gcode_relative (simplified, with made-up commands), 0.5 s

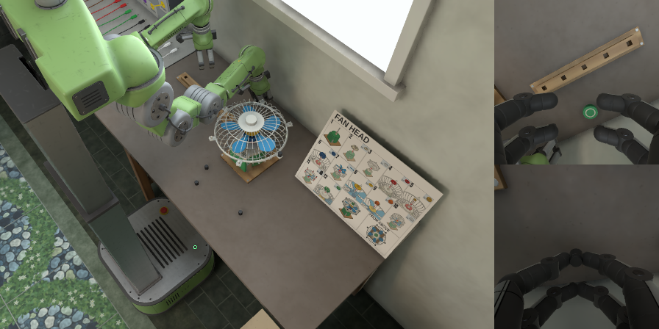R 616 -48 60, 19 -3 -98, 14 99 -1, 9, tips 19 -13 146, 18 12 146, -18 6 143, -18 -5 143. L 484 126 221, 0 0 -100, 49 87 0, 36, tips 19 26 130, 18 -26 131, -18 -26 131, -18 26 131. Base. Camera -165 -854 1350, 35 40 -84, 75 -66 0

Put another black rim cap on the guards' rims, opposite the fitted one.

T1 G91 G1 X-21.2 Y-22.2 Z110.6 A0.0 B1.0 C20.2 S0.0
T2 G91 G1 X0.0 Y0.0 Z0.0 A0.0 B0.0 C0.0 S35.7
